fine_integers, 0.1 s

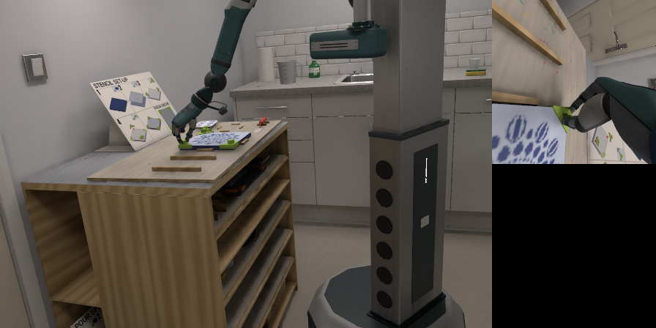R 467 502 901, 46 -6 -88, 10 99 -2, 3, tips 16 32 125, 16 56 126, 6 44 67. Base. Camera -869 1216 1227, 77 -57 -28, -61 -79 -9
46666,50160,90093,1260,26537,-567,273,1561,3227,12466,1626,5562,12564,642,4438,6700,0,0,0

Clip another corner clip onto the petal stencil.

46665,50178,89843,1249,26538,-562,0,1560,3327,12466,1626,5462,12564,641,4359,6777,-8,1,2
